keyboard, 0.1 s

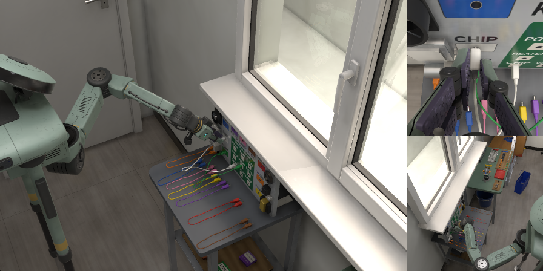R 39 1467 1574, 57 76 31, 47 1 -88, 11. Base. Camera 2361, -1 68 74, 100 1 0

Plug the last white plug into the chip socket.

> d1 w1 x11
